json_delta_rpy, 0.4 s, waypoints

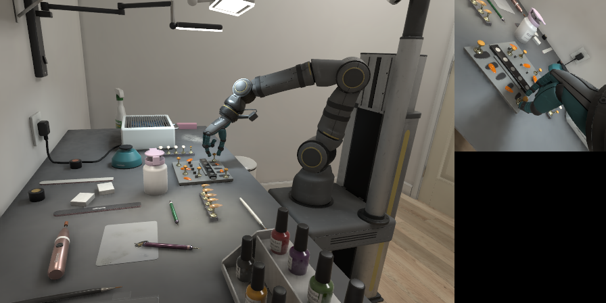R 385 -68 787, 0 0 -100, 98 17 0, 9, tips 13 24 105, 13 54 105, 5 37 63. Base. Camera 611 813 1093, -28 -91 -31, -96 28 4

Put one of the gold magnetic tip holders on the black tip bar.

{"arm": {"position": {"x": -0.5, "y": -0.6, "z": -9.7}, "grip": 0.12, "thumb": {"thumb_x": 0.1, "thumb_y": -0.2, "thumb_z": 0.0}, "index": {"index_x": 0.6, "index_y": 0.0, "index_z": 0.2}, "middle": {"middle_x": 0.0, "middle_y": 0.0, "middle_z": 0.1}}, "base": {"forward": 0.1, "left": -0.1, "turn_left": 0.0}}
